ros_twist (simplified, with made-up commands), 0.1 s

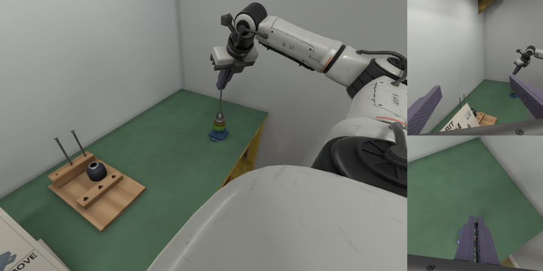R 415 -666 224, 43 -33 -84, -61 -79 0, 4. L 381 177 472, 45 -89 -7, -88 -46 11, 128. Base. Head -58 38. Camera 116 -73 515, 42 -66 -62, -85 -53 0

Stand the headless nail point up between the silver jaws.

right_twist: {linear: {x: 0.002, y: -0.001, z: -0.063}, angular: {x: -0.08, y: -0.05, z: -0.01}}
right_gripper: {position: 0.000}
left_twist: {linear: {x: 0.000, y: 0.000, z: 0.000}, angular: {x: 0.00, y: 0.00, z: 0.00}}
left_gripper: {position: 0.128}
cmd_vel: {linear: {x: 0.000, y: 0.000}, angular: {z: 0.00}}
head: {pan: 0.00, tilt: 0.00}
